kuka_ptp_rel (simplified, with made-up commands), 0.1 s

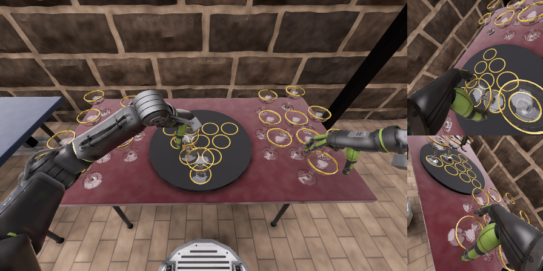R joints 29 99 -41 111 115 -45 -36, 385 -399 111, -1 1 -100, 76 65 0, 96, tips 15 -12 123, 24 104 125, 6 106 126, -10 40 66, -22 39 60. L joints 58 30 -55 116 45 -89 42, 473 60 125, 0 0 -100, -91 42 0, 81, tips 15 1 125, 24 -94 125, 6 -95 125, -10 -42 56, -22 -42 51. Torso joints 296. Base. Head 0 48. Camera 100 -2 545, 67 0 -74, 0 -100 0

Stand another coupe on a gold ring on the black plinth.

R: PTP_REL {A1 -0.33, A2 -0.35, A3 -0.44, A4 -0.21, A5 -0.26, A6 0.60, A7 -0.31}
L: PTP_REL {A1 -0.49, A2 0.02, A3 -0.28, A4 0.09, A5 -0.54, A6 0.35, A7 0.13}
L: GRIP(65.6)
